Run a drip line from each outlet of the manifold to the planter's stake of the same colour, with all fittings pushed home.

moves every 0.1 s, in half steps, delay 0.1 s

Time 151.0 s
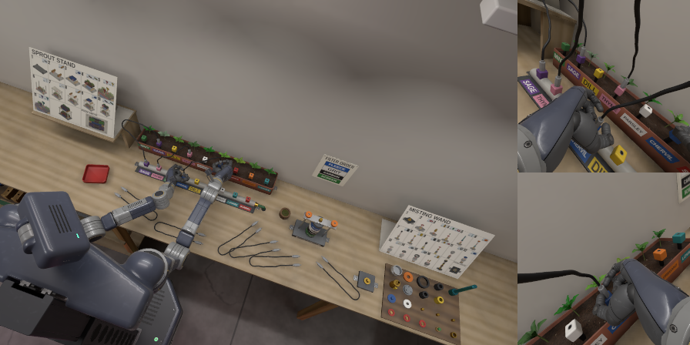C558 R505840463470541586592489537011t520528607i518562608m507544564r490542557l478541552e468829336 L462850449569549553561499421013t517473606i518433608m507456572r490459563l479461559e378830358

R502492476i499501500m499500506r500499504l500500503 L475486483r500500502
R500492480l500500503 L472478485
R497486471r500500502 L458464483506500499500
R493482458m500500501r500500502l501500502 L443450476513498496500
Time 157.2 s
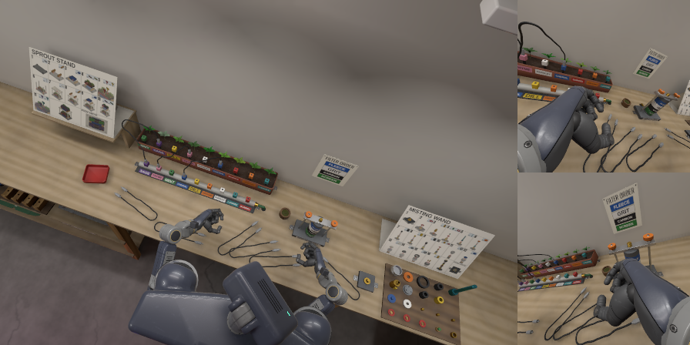C558 R599818344424553538545500589012t518528606i517566608m506543574r490540566l479539559e576837261 L517818369584553490488500401012t518473607i518434608m507457575r490459565l479461559e452831283

B501440500
B500444501
B500448501
B500452500
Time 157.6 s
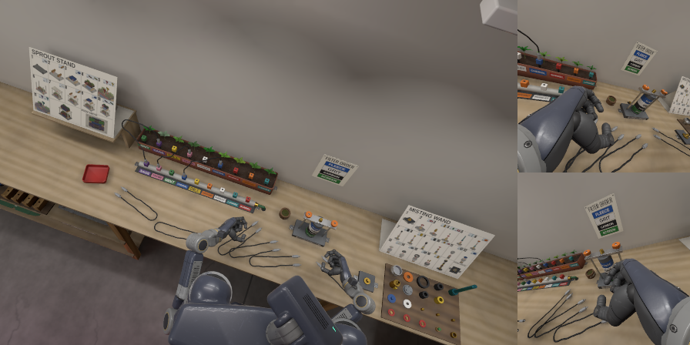C558 R627818336424553538545500589012t518528606i517566608m506543574r490540566l479539559e607837252 L544818361584553490489500401012t518473607i518434608m507457575r490459565l479461559e483831274

B500457500
B500462500
B500467500
B500473500
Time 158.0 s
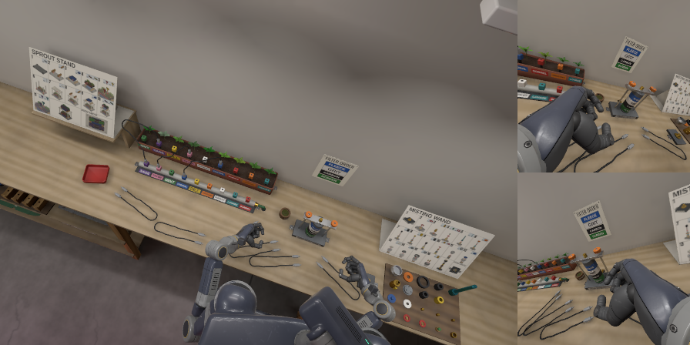C558 R644818331424553538545500589012t518528606i517566608m506543574r490540566l479539559e624837247 L561818356584553490488500401012t518473607i518434608m507457575r490459565l479461559e500831269

B500479500
B500485500
B500491500
hold
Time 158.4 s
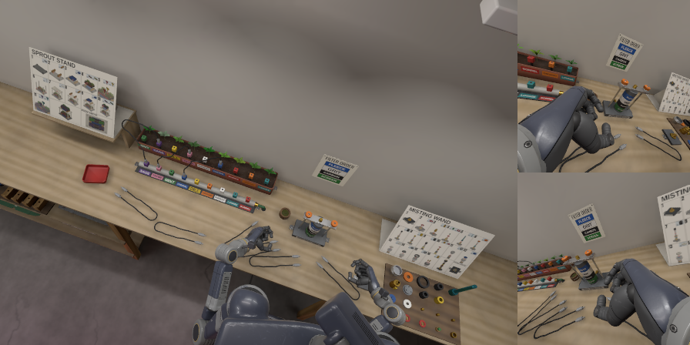C558 R650818329424553538545500589012t518528606i517566608m506543574r490540566l479539559e630837245 L568818354584553490489500401012t518473607i518434608m507457575r490459565l479461559e506831267

hold
hold
L499500496505498505500
R503498496 L503500492512494510500
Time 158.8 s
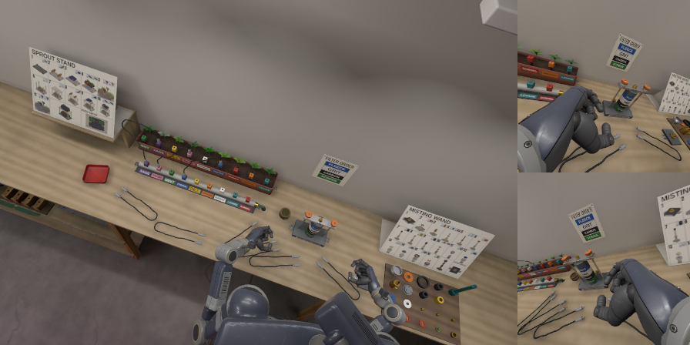C558 R650818330424553538545500589012t518528606i517566608m506543574r490540566l479539559e631837245 L567818354584553490489500401012t518473607i518434608m507457575r490459565l479461559e507831267

R507498495 L508506487520490516500
R507496495 L511514484527490521500
R507496495 L514526478530492524500
R507496493 L520536477528494523500
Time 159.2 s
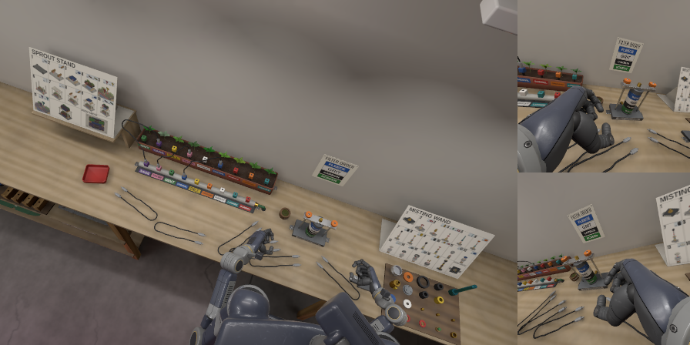C558 R651818329424553538545500589012t518528606i517566608m506543574r490540566l479539559e631838245 L569822352575566508495518402012t518473607i518434608m507457575r490459565l479461559e503826255

R509496494 L531544475526498523500
R511494494 L539548474526502525500
R514494492 L545548475524504527500
R516492491 L552548479522506526500
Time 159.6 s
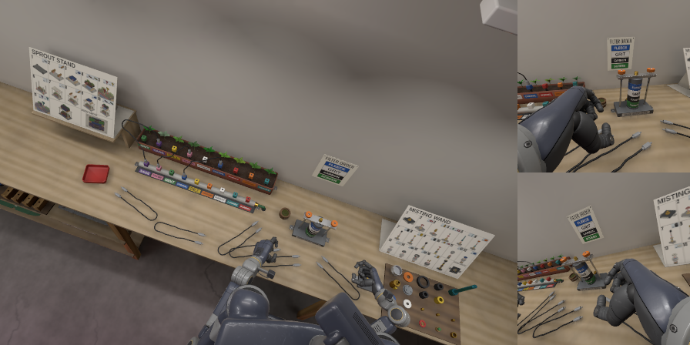C558 R653817328424553538545500589012t518528606i517566608m506543574r490540566l479539559e632838247 L576832348563575521491534406012t518473607i518434608m507457575r490459565l479461559e501822249

R518492491 L558546482520508526500
R518492491 L562544483517508527500
R518492489 L570540486515510529500
R520492489 L575538489513512531500
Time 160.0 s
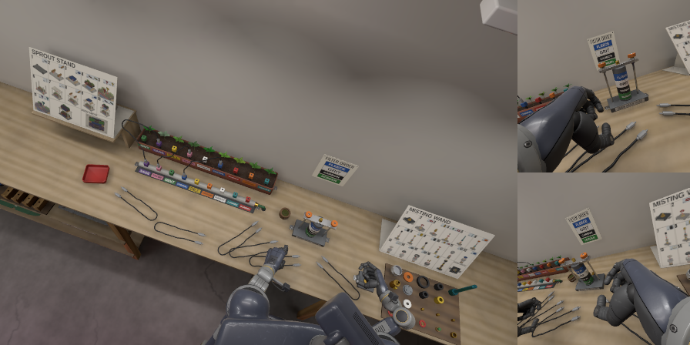C558 R657815326424553538545500589012t518528606i517566608m506543574r490540566l479539559e635838249 L588842345548582529478544413012t518473607i518434608m507457575r490459565l479461559e508824246

R518492489 L579534492513512533500
R518492491 L584532495512512537500
R516492491 L590528498509512540500
R514492490 L594526498509512542500
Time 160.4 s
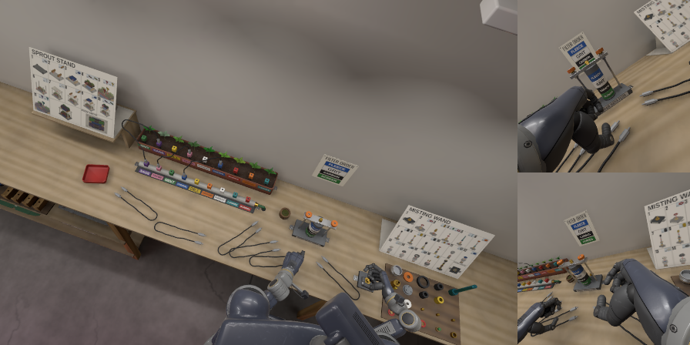C558 R662814324424553538545500589012t518528606i517566608m506543574r490540566l479539559e638838252 L606850344528590533458543420012t518473607i518434608m507457575r490459565l479461559e519832255

R514492492 L593522500508512546500
R511494494500498500500 L589520502505510550500
R509496494 L581518504503508551500
R507496493 L568518504503508551500
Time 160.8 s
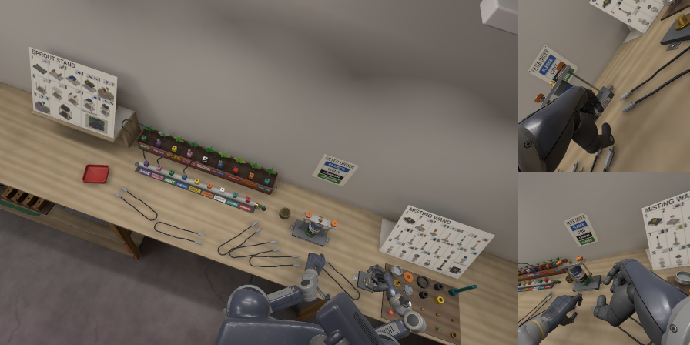C558 R665812323424553538545500589012t518528606i517566608m506543574r490540566l479539559e641837255 L627856345493592538437525426012t518473607i518434608m507457575r490459565l479461559e540837289

R505496495 L552518503503506549500e597472572
R503496496 L538516503502502547500
R501496496 L522512500500500535500
R501496496 L510508500500500522500
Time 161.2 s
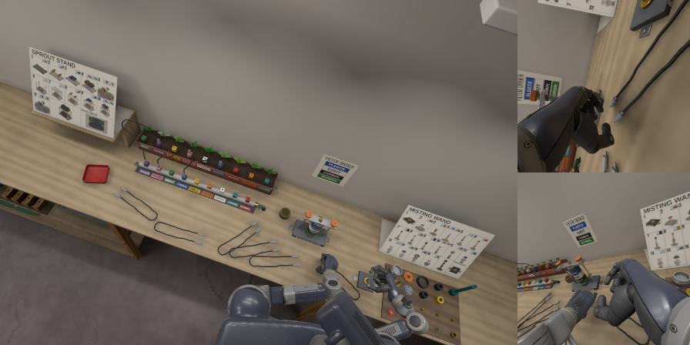C558 R666812322424553538545500589012t518528606i517566608m506543574r490540566l479539559e642837255 L635859346465585540431505428012t518473607i518434608m507457575r490459565l479461559e555832300

L502506498500500510500
hold
hold
hold
hold
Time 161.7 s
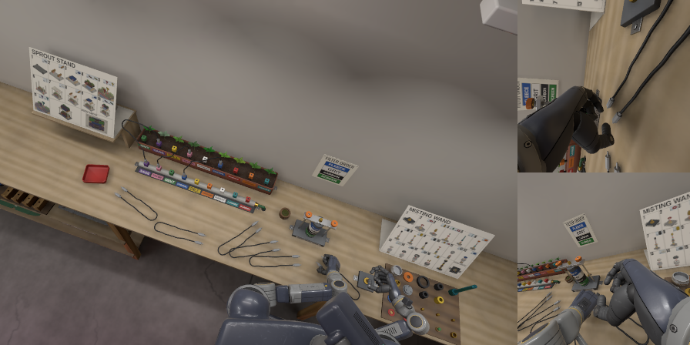C558 R667812322424553538545500589012t518528606i517566608m506543574r490540566l479539559e642837255 L635860345459582540430500428012t518473607i518434608m507457575r490459565l479461559e561830302

L492524499
L488544498500502500500
L490540496
L494522497
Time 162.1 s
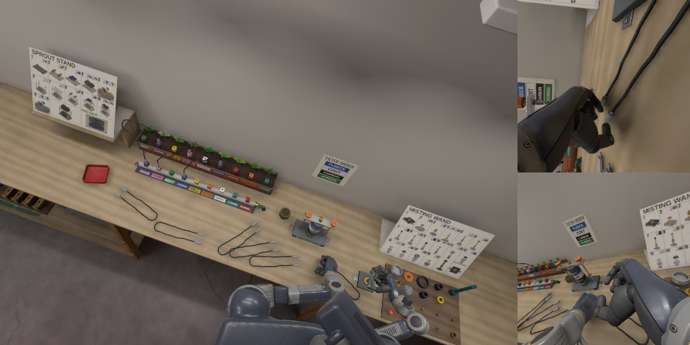C558 R667812322424553538545500589012t518528606i517566608m506543574r490540566l479539559e642837255 L634867345459582540430500429012t518473607i518434608m507457575r490459565l479461559e559831301

L495512495
L493508493t500496499i500504500
L495506495t500495499i500505500
L498504498t500496500i500505500
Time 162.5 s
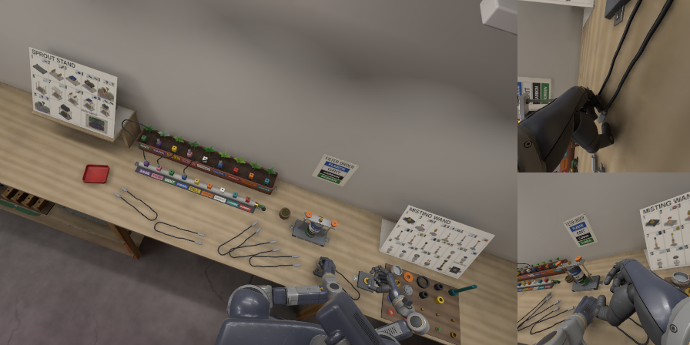C558 R667812322424553538545500590012t518528606i517566608m506543574r490540566l479539559e642837255 L633869344459582540430500429008t517470606i518437608m507457575r490459565l479461559e557832300

Lt500497500i501505500
hold
Lt500498500i500505500
Lt500501500i499500500
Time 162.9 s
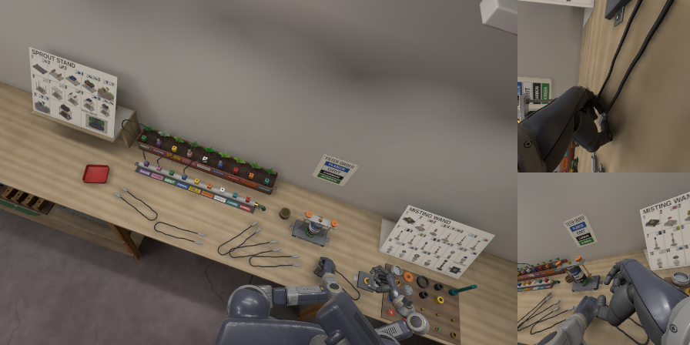C558 R667812322424553538545500590012t518528606i517566608m506543574r490540566l479539559e642837255 L634869345459582540430500429003t517467606i518440607m507457575r490459565l479461559e557831300

Lt501496497i501505497m500500498r500500499l500500499
Lt501489494i502511494m500500497r500500497l501500497
Lt502485492i503514492m500500497
Lm500500497r500500497l501499497
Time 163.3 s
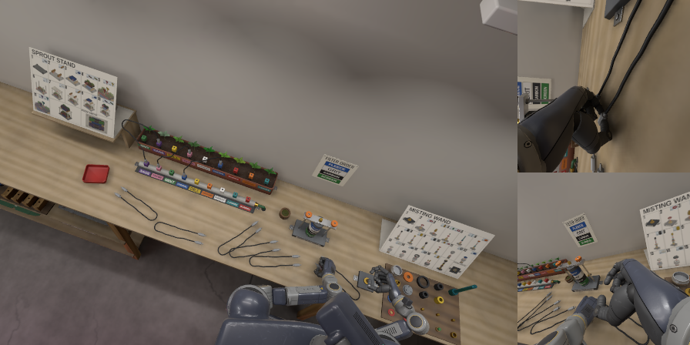C558 R667812322424553538545500590012t518528606i517566608m506543574r490540566l479539559e642837255 L634870344459582540430500429002t517466605i518441607m507457572r490459563l479461557e557831300

L496500499t503482490i504518490m500500497r500500497l501500497
L498494502t503480488i504520488m500500497l500500498
L501484504t503479487m500500497r500500497l500500498
L503458507t502479488m500500497l500500498
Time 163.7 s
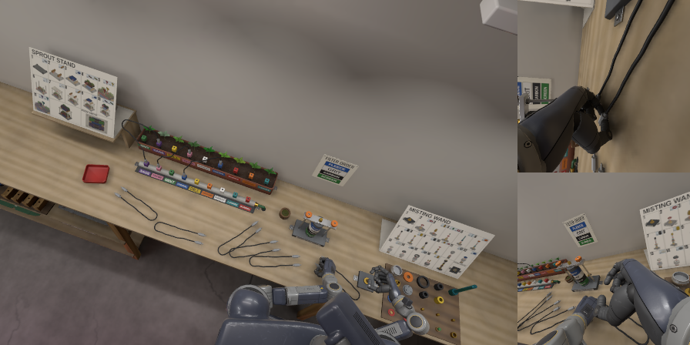C558 R667812322424553538545500589012t518528606i517566608m506543574r490540566l479539559e642837255 L634868345459582540430500429002t518466606i519442608m507457568r490460560l479461554e558831300

L501434504500500498500t502483491i503515491m500500497r500499497l500499498
L494418501497500493500t501488493i502511493m500500497l500499498
L486414500494502487500t501489494i502510494m500500497r499499498
L476426498488504474500m500499498l500499499
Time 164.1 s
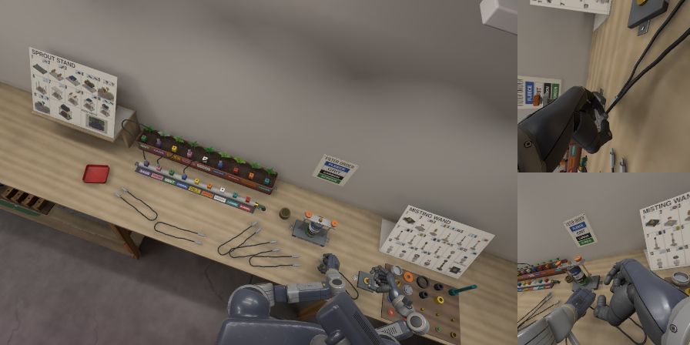C558 R667812322424553538545500590012t518528606i517566608m506543574r490540566l479539559e642837255 L633852346464585539429502429002t518466606i519442608m507457564r490459557l479460552e558831302

L470446497484504463500t501487493i501512493r499499499
L466462498482504454500t501489494i502511494m500498499r500498499l500499499
L466470498483504448500t502487493i503513492
L464476498483504446500t501489495i502511494
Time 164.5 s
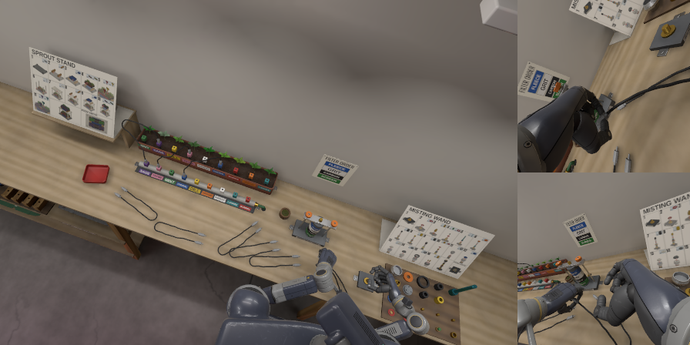C558 R667812322424553538545500590012t518528606i517566608m506543574r490540566l479539559e642837255 L628843345496596527430517430002t517466606i519442608m507455562r490457556l478459551e545836294

L464478496483502444500i502510494
L462478495485500445500i502511494
L462476497485498447500t502490495
L464472498485496449500i502510494
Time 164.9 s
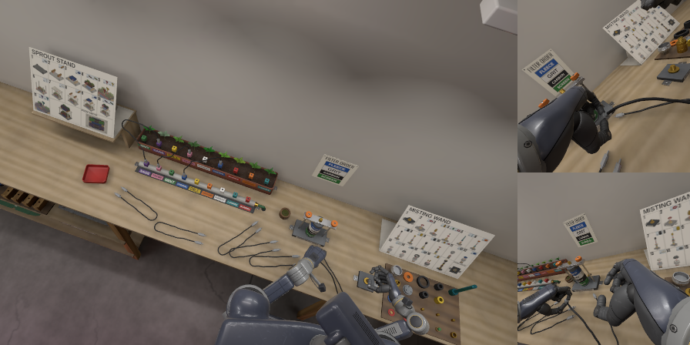C558 R667812322424553538545500590012t518528606i517566608m506543574r490540566l479539559e642837255 L622839344532593517439534428002t517466606i518442608m507455562r490457556l478459550e534838281

R498500500 L464466498485492449500
L465454500484490451500
L467442500484488452500
L474430499483488456500
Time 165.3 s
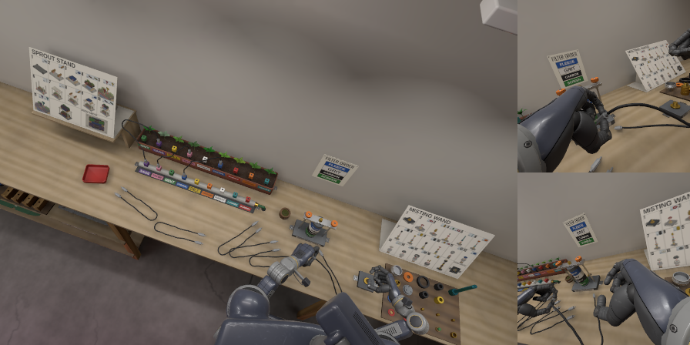C558 R667812322424553538545500590012t518528606i517566608m506543574r490540566l479539559e642837255 L616829344564576510459545420002t517465606i520442608m507455562r490457556l478459550e527836265

L478418500483488460500
L482410501482488466500
L484406501479488472500
L487402502478488476500
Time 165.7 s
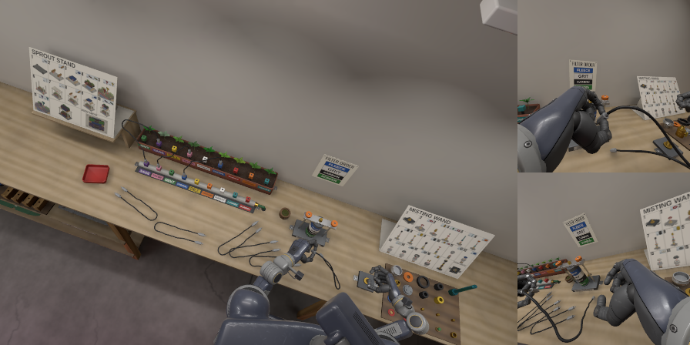C558 R667812322424553538545500590012t518528606i517566608m506543574r490540566l479539559e642837255 L611807344583555507482540410002t517465606i520442608m507455562r490457556l478459550e529836264

L490400500479488480500
R496500499 L491400503478490484500
R491500503 L491402503478492486500
R476506510 L491404503476494488500t502491496
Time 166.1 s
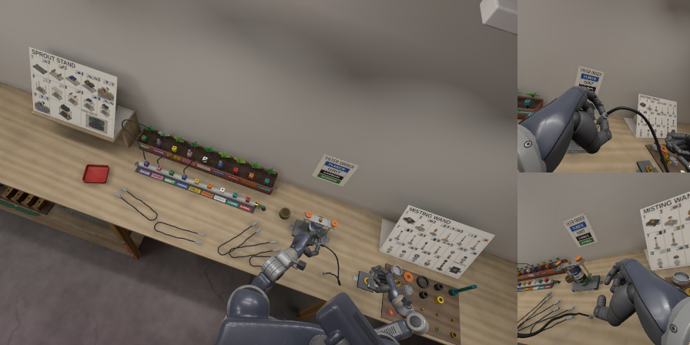C558 R666812322424553538545500590012t518528606i517566608m506543574r490540566l479539559e642837255 L610785345589545506494526404002t517465606i520442608m507455562r490457556l478459550e537837286

R458514517 L491408503475496490500
R445522523 L490412500473498493500t502489494i501512492
R439524526 L488420500472500495500t502489495
R449518522 L490438500480500497500t502490495i501511493
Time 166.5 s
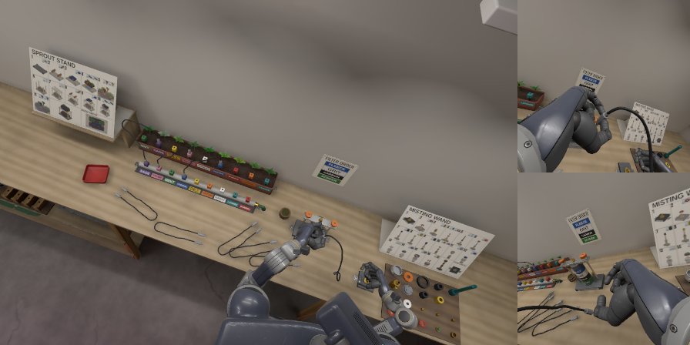C558 R657816327424553538544500590012t518528606i517566608m506543574r490540566l479539559e636838250 L608767345592540501497509400002t517465606i519442608m507455562r490457556l478459550e547829312

R467510513 L492460499486500498500t502490496
R483504503 L496480497t502491496i502510494
hold
hold
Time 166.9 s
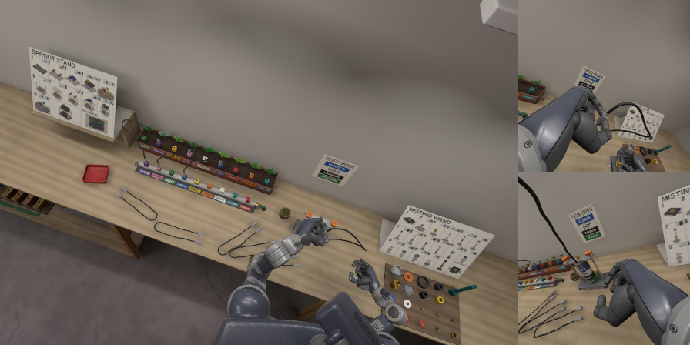C558 R651818329424553538545500590012t518528606i517566608m506543574r490540566l479539559e631837245 L607760345592539497497500400002t518466606i518442608m507455562r490457556l478459550e554818326

hold
hold
hold
hold
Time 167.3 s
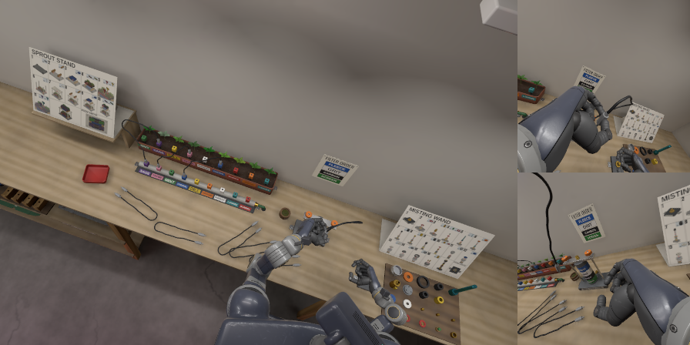C558 R651818329424553538545500590012t518528606i517566608m506543574r490540566l479539559e631837245 L607760345592539497497500400002t518466606i518442608m507455562r490457556l478459550e554818326

hold
hold
hold
hold
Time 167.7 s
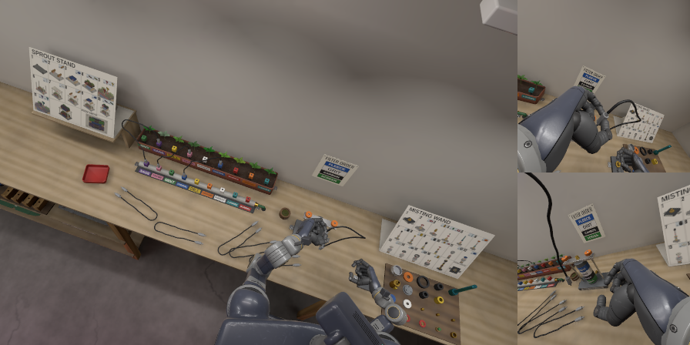C558 R651818329424553538545500589012t518528606i517566608m506543574r490540566l479539559e631837245 L607760345592539497497500400002t518466606i518442608m507455562r490457556l478459550e554818326

hold
hold
hold
hold
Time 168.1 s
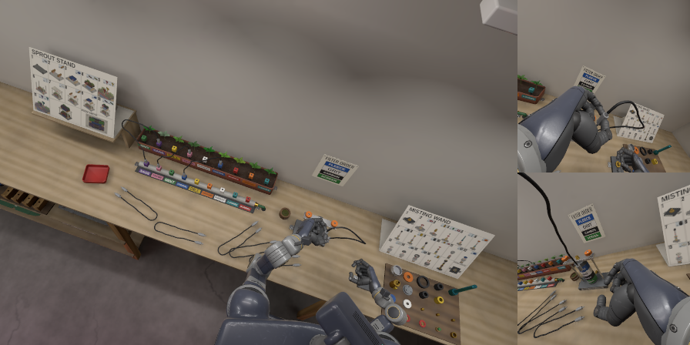C558 R651818329424553538545500590012t518528606i517566608m506543574r490540566l479539559e631837245 L607760345592539497497500400002t518466606i518442608m507455562r490457556l478459550e554818326

hold
hold
hold
hold
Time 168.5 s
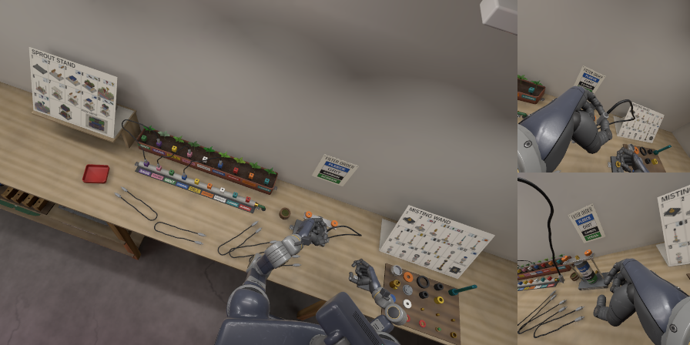C558 R651818329424553538545500590012t518528606i517566608m506543574r490540566l479539559e631837245 L607760345592539497497500400002t518466606i518442608m507455562r490457556l478459550e554818326

hold
hold
hold
hold
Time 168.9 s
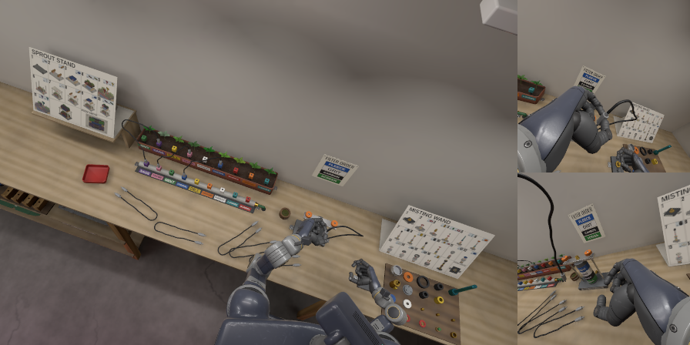C558 R651818329424553538545500590012t518528606i517566608m506543574r490540566l479539559e631837245 L607760345592539497497500400002t518466606i518442608m507455562r490457556l478459550e554818326

hold
hold
hold
hold
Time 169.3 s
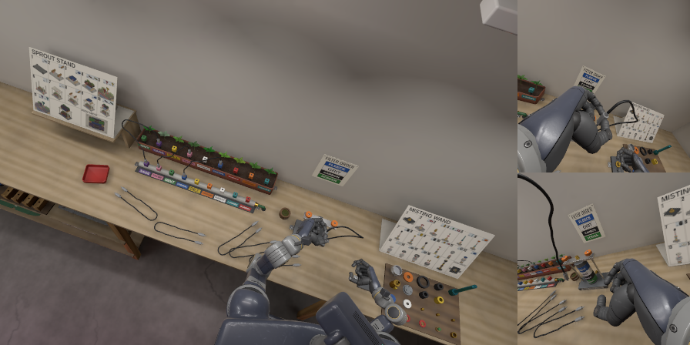C558 R651818329424553538545500590012t518528606i517566608m506543574r490540566l479539559e631837245 L607760345592539497497500400002t518466606i518442608m507455562r490457556l478459550e554818326

hold
hold
hold
hold
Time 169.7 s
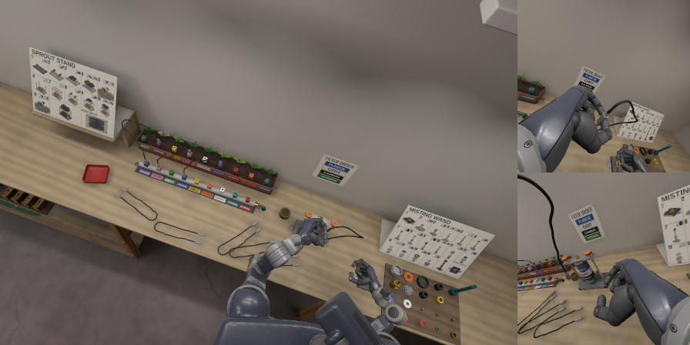C558 R651818329424553538545500590012t518528606i517566608m506543574r490540566l479539559e631837245 L607760345592539497497500400002t518466606i518442608m507455562r490457556l478459550e554818326

hold
hold
hold
hold
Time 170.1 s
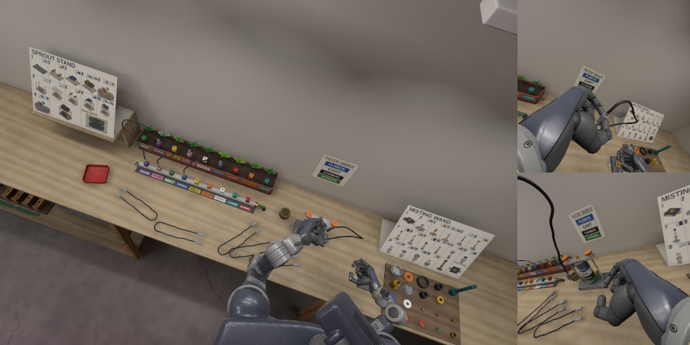C558 R651818329424553538545500590012t518528606i517566608m506543574r490540566l479539559e631837245 L607760345592539497497500400002t518466606i518442608m507455562r490457556l478459550e554818326

Lt500491496i502511493
hold
hold
hold
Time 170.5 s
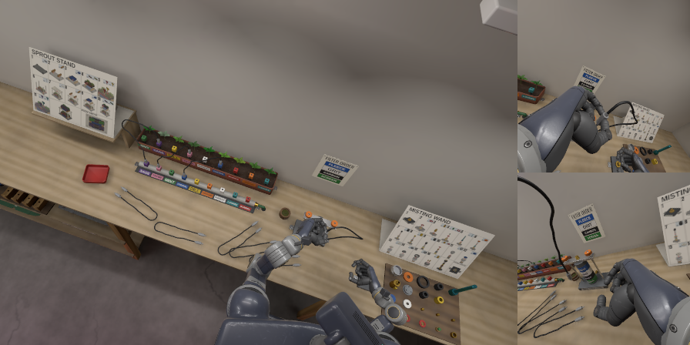C558 R651818329424553538545500590012t518528606i517566608m506543574r490540566l479539559e631837245 L607760345592539497497500400002t518466606i518442608m507455562r490457556l478459550e554818326

hold
hold
hold
hold
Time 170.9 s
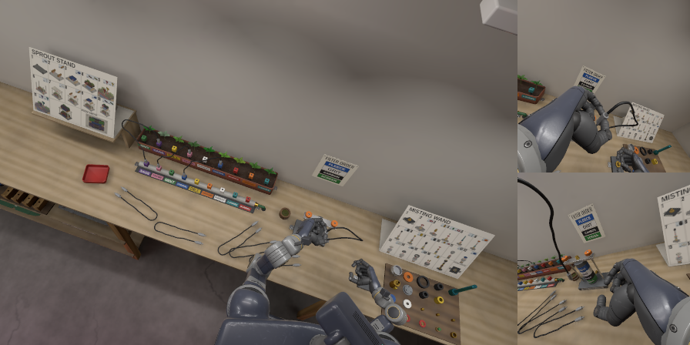C558 R651818329424553538545500590012t518528606i517566608m506543574r490540566l479539559e631837245 L607760345592539497497500400002t518466606i518442608m507455562r490457556l478459550e554818326

hold
hold
hold
hold
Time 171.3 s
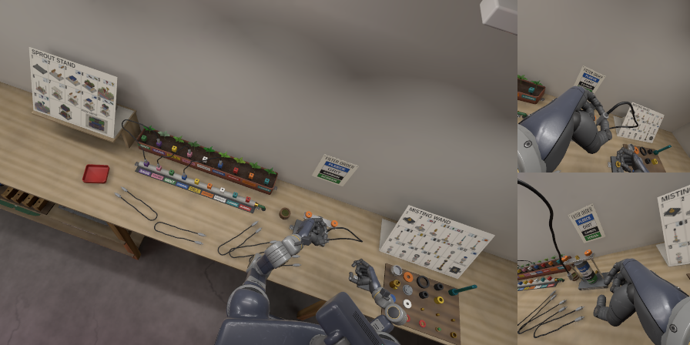C558 R651818329424553538545500590012t518528606i517566608m506543574r490540566l479539559e631837245 L607760345592539497497500400002t518466606i518442608m507455562r490457556l478459550e554818326

hold
hold
hold
hold
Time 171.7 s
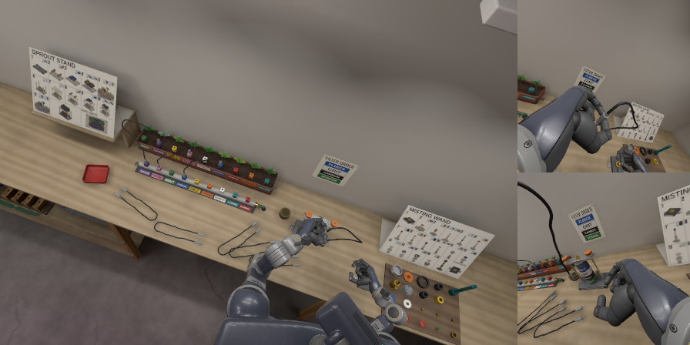C558 R651818329424553538545500590012t518528606i517566608m506543574r490540566l479539559e631837245 L607760345592539497497500400002t518466606i518442608m507455562r490457556l478459550e554818326

hold
hold
R490498508498508500500t499496500i499504500 Lt500492497i502510493
R480500521494516501500 Lt500493497
R465500535489524504500i500503500 Li502509494
